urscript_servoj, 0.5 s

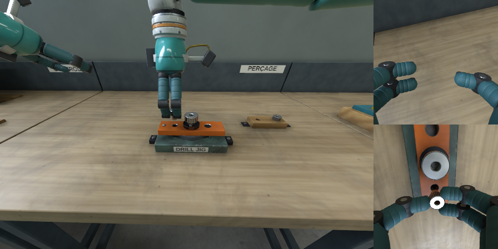R joints 85 21 -63 75 -98 98 69, 456 31 930, -10 1 -100, -100 0 10, 10, tips 0 -15 129, 12 13 131, -12 11 131. L joints 47 81 -41 120 -134 46 -47, 552 284 1016, 79 -21 -58, -32 -94 -9, 45, tips 0 32 129, 12 -31 130, -12 -30 130. Torso joints 486. Base. Head 0 32. Camera 198 0 1064, 85 0 -53, 0 -100 0
servoj([1.4813, 0.3626, -1.0953, 1.3113, -1.7037, 1.7019, 1.2124]) # right
rq_move(235) # right
set_thumb([0.000, -0.015, 0.129]) # right
set_index([0.012, 0.013, 0.131]) # right
set_middle([-0.012, 0.011, 0.131]) # right
servoj([0.8117, 1.4086, -0.7121, 2.0909, -2.3347, 0.8087, -0.8156]) # left
rq_move(164) # left
set_thumb([0.000, 0.032, 0.129]) # left
set_index([0.012, -0.031, 0.130]) # left
set_middle([-0.012, -0.030, 0.130]) # left
set_torso([0.486])
set_base([0.000, 0.000, 0.0000])
set_head([0.0008, 0.5584])

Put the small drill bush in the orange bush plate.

servoj([1.4557, 0.3449, -1.1140, 1.2737, -1.7124, 1.6769, 1.1868]) # right
rq_move(255) # right
set_thumb([0.000, -0.011, 0.127]) # right
set_index([0.012, 0.008, 0.128]) # right
set_middle([-0.012, 0.006, 0.128]) # right
rq_move(163) # left
set_base([0.000, 0.000, 0.0001])
set_head([-0.0008, 0.5565])
